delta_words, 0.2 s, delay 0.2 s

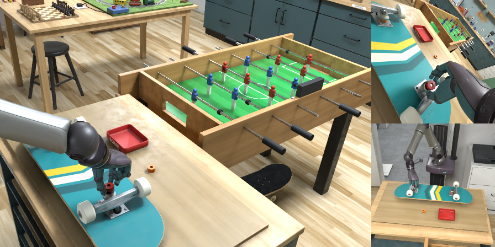R -159 661 765, -1 100 -1, 41 1 91, 31, tips 15 24 124, 24 70 125, 6 70 126, -10 40 66, -21 39 59. Camera 774, 3 52 85, 100 -6 0

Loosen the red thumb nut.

R near 1 cw 41 tipright 1t500500500m500500500r500500500l500500500
